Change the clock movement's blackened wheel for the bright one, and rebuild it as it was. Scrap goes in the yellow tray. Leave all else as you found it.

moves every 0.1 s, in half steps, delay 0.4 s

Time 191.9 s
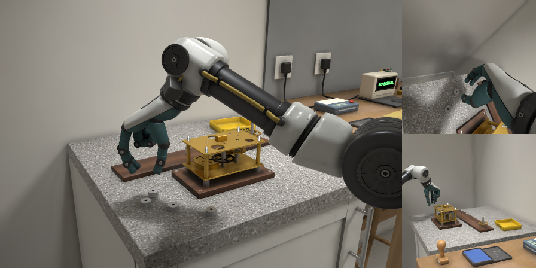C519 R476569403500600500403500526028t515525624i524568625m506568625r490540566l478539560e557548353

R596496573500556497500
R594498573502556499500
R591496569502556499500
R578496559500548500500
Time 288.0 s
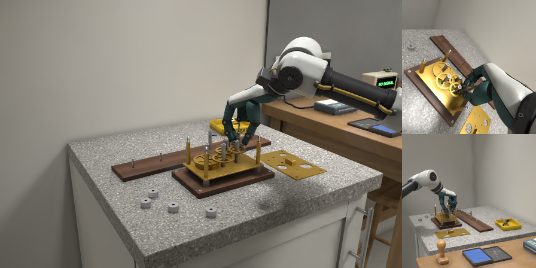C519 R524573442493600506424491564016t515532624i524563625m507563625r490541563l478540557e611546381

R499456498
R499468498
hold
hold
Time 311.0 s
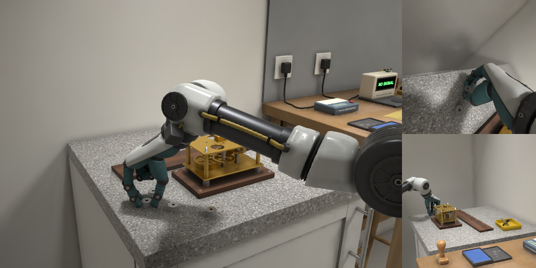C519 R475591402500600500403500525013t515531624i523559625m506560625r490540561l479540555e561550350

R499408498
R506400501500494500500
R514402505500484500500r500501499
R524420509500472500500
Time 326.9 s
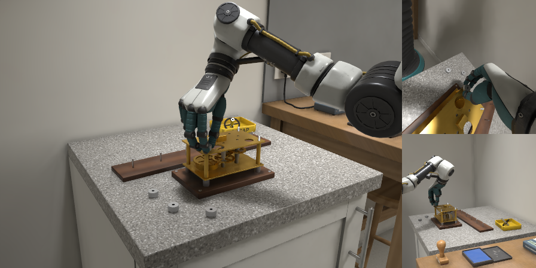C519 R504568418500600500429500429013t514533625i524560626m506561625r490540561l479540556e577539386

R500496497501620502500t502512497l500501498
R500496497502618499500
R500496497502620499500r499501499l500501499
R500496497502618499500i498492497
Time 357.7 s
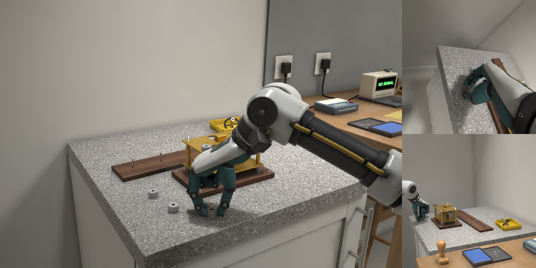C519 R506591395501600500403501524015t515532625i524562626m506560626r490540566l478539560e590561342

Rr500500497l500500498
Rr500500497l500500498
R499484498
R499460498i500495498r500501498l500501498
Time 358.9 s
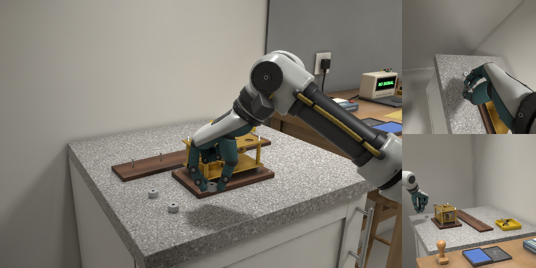C519 R506573395500600500402500522013t515533624i524562625m506559626r490542557l478541552e584559349

R484490549500456500500
R486494548498458501500
R487496547498458501500
R486496548500458500500
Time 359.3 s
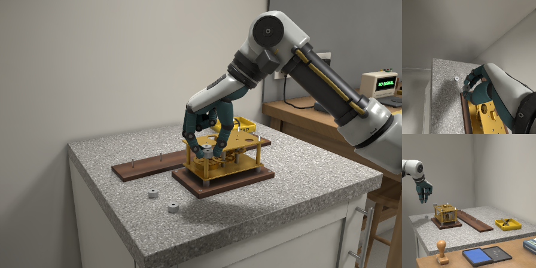C519 R504563403501600501400501499013t515533624i524562625m506559626r490542557l478541552e583553368

R486496548500458500500
R486496548501458502500
R486498548501458502500
R486498548501458502500
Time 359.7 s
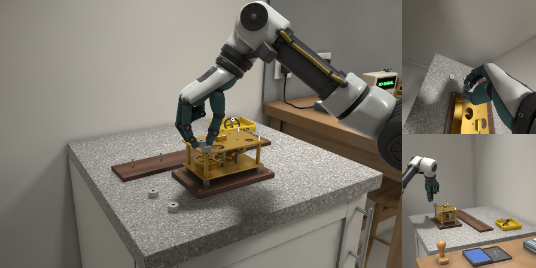C519 R501563413501600500404500471013t515533624i524562625m506559626r490542557l478541552e580545380

R487496547500458500500
R487494547500458500500
R488496541502462499500
R489496536503468500500
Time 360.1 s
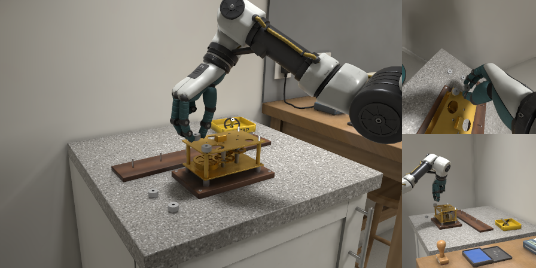C519 R498563423500600500416500446013t515533624i524562625m506559626r490542557l478541552e570535387

R492496526503474500500
R496496515501484502500
R501496504500492500500
hold
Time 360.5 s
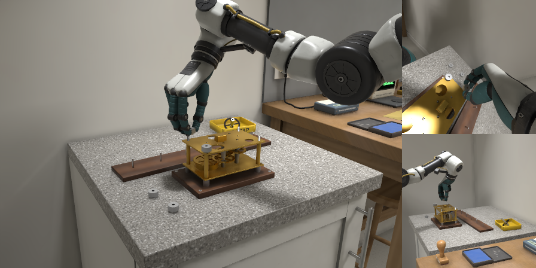C519 R495563432500600500433500426013t515533624i524562625m506559626r490542557l478541552e557519392

hold
hold
hold
hold
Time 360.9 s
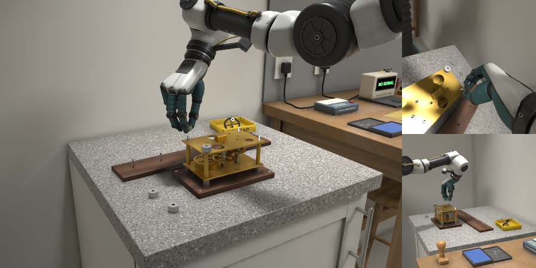C519 R494563435500600500441500419013t515533624i524562625m506559626r490542557l478541552e552510393

R504494492
hold
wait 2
R502504493
R502512493
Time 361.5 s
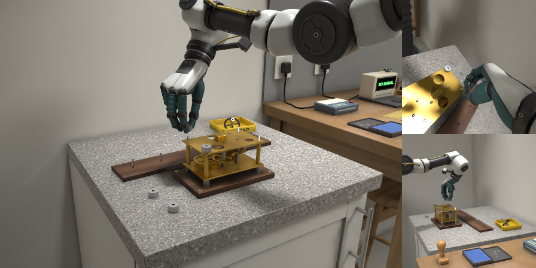C519 R494563435500600500441500419013t515533624i524562625m506559626r490542557l478541552e553512393

R502518493
R502516496
hold
hold
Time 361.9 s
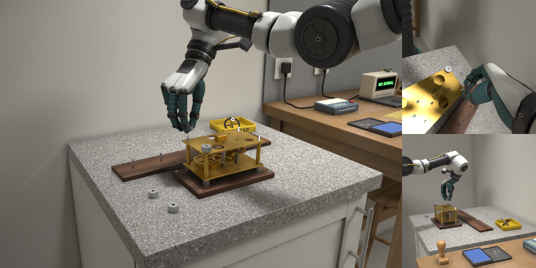C519 R494564435500600500441500420013t515533624i524562625m506559626r490542557l478541552e553512393

hold
R504500495t501510498i498494499m500495498
R504502495500504500500t502516495i498491497m500492496
R504502495500520500500t502520493i498489496m500490495
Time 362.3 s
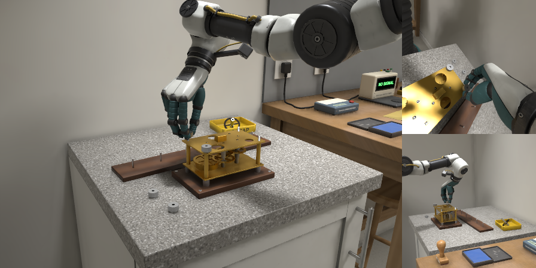C519 R494567435500600500441500419013t515533624i524562625m506559626r490542557l478541552e552512393

R504500495500536500500t503521492r500501499l500501499
R504496495500554500500
R504496495500570500500i498490497
R504496495500584500500r500500499
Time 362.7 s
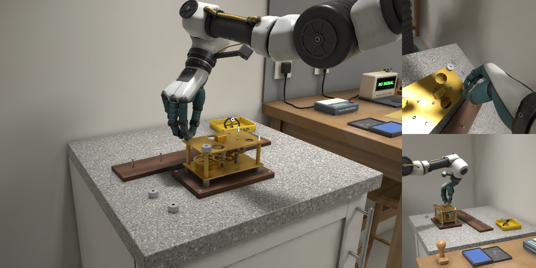C519 R494568435500600500439500421012t515533625i524561625m506558625r490542557l478541552e554515392

R504496495500594500500
R502496493500606500500
R501496492500616500500
R501496492500622500500
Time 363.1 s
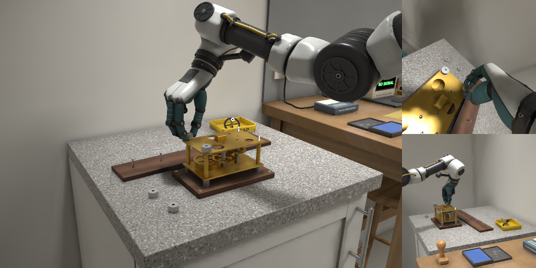C519 R495568435500600500414500448011t514534624i524561625m507558625r490543556l478542551e566530389

R500496493501624502500
R500496493501626502500
R500496493502628499500
R499496496502630499500
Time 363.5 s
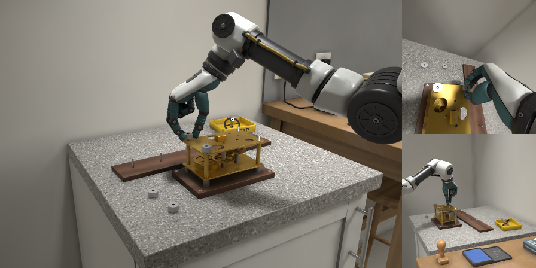C519 R495568435501600500401501515011t514534624i524561625m507559625r490543556l478542551e574543379

R499496496502632499500
R499496496502632499500
R499496496502630499500t505519493i498488496
R498494497502622499500
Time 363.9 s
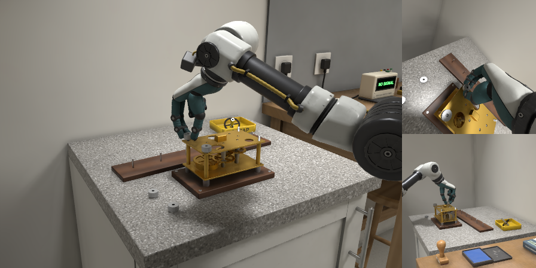C519 R495568434500600499444501583011t514534624i524562625m507559625r490543556l478542551e564547364

R498494497502616499500
R499494498500600500500
R499494498500582500500t503518494i497489496m499492497
R500494500500536500500t501508498i499495499m500497499
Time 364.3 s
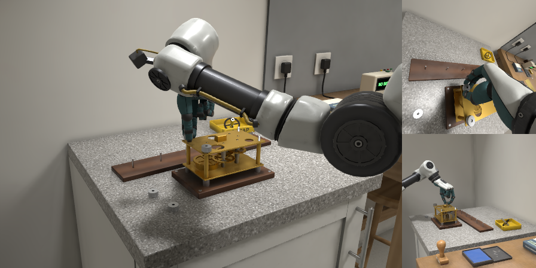C519 R495568434499600499525501597011t515534624i524561625m507558625r490543556l478542551e548537361

R502494499500486500500t500499500i500501500m500501500
R502494499500440500500t500498500i501503500m501502500
R502496496500414500500t500496500i500505500m500504500
R500496497502398499500m500504500
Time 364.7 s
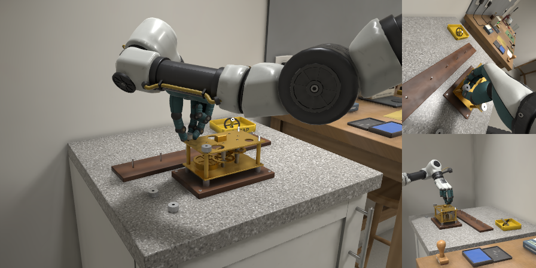C519 R495568434499600500576501565011t516534624i524561625m506558625r490543556l478542551e538522367

R503496498500384500500i500501500
R503496498500374500500
R503496498501368502500m500501500r500499501l500499501
R502496499501370502500m500501500r500499502l500500503
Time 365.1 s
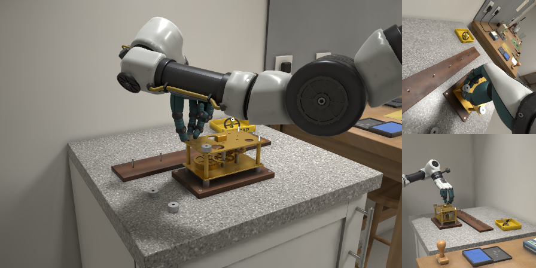C519 R495568434500600499546501589019t515530625i524565626m507562626r490543556l478542551e547536362

R502496499501370502500r500498506l500499504
R500496500500370500500m500501500r500499504l501497504
R500496497500372500500i499500500l501498505
R500494497498376501500r500498503
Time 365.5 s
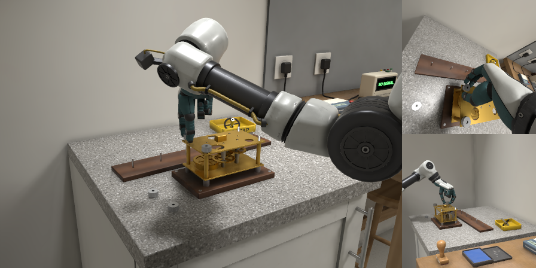C519 R495568434500600499467501594021t515529625i524565626m507564625r490542556l478541552e563547364

R500494497498376501500r500498503
R500496500498378501500r500499503l501500502
R499494498498390501500
R500494497498402501500r500501501
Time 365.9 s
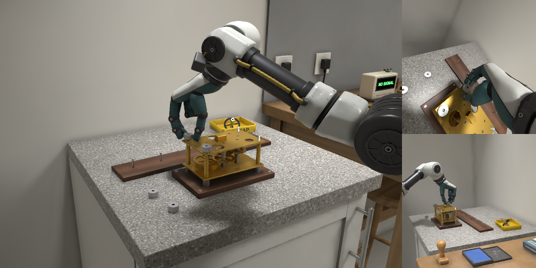C519 R495568434501600501408501538022t515529625i524565626m507565626r490541561l478539557e574544378

R500494497498410501500t500504500i500496500m500496500r500501502
R500496497498422501500t500506500i500495500m500494500
R500494497500434500500i500494500
R502494496500460500500t500501500m500494500
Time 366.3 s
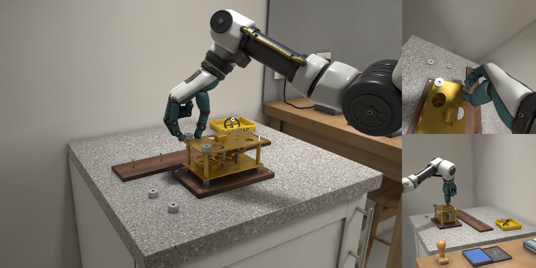C519 R495568434500600501407501464022t515529625i523565626m507565626r490539565l479539560e567531389

R504494495502500499500t500507498i500496499m500497499r500500499l500500499
R505496496502534499500t501515495i499494497m499495497r500500497l500500497
R505498496502562499500t501517494i499494497
R504496495500576500500t502517494i498492497m499493496r500500497l501500497
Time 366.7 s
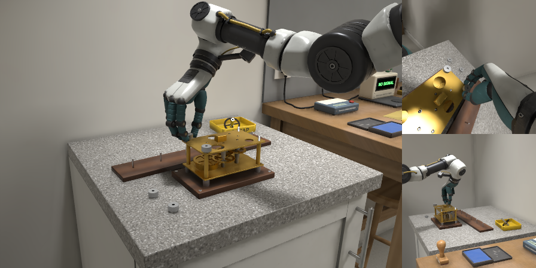C519 R494568435500600500435500424015t515532625i524562626m507561626r490540566l479539560e554516392

R502494493498588501500t503517494i498491497m500492496r500500497l501501497
R501494494500598500500t504518494i498490497m500491496r500500497
R501496494500610500500r500500497l500500498
R500496493501618502500r500500497l500500498
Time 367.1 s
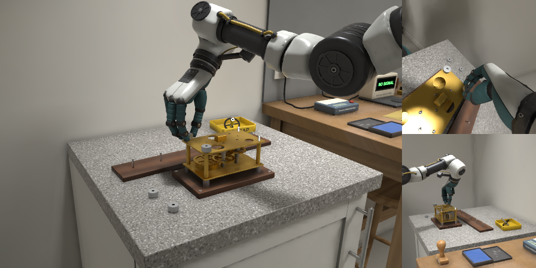C519 R495568435501600501419501442012t514534624i524561625m506560625r490540564l479539557e565528390

R501496494501622502500i498489496l500500498
R499496496500624500500
R499496496502628499500r500501498l500501498
R499494496502628499500
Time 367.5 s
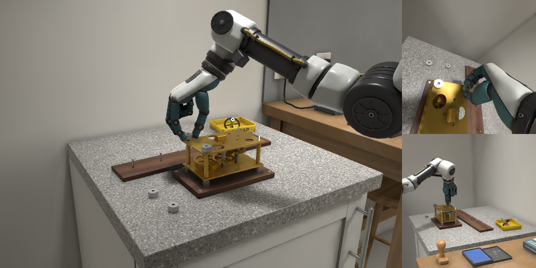C519 R495568434501600500400501504012t515535624i524561625m506560625r490540560l479540554e575542381

R499494496502630499500
R499496496500632497500r499501499l500501499
R499496496500634497500
R498494497502626496500
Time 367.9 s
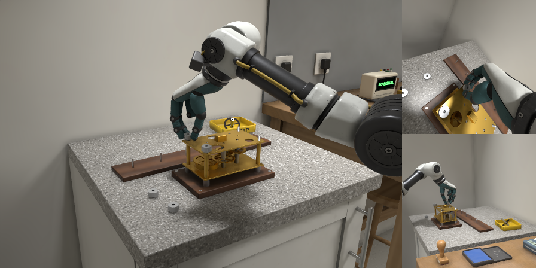C519 R495568434500600499434501575011t515535624i524561625m506560625r490540557l479540552e566547366

R499494498502620496500r500502499
R500494497502608499500
R500494497502592499500
R502494499500570500500
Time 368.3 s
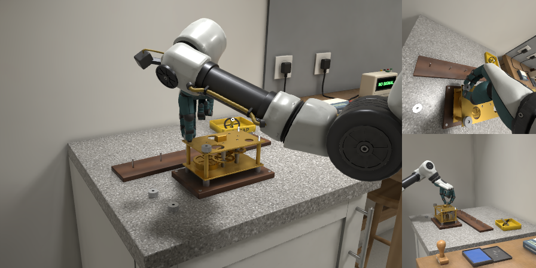C519 R495568434499600499514502599011t516534624i524561625m506559625r490541556l478542551e550539361

R502490499500542500500
R503488498
hold
hold
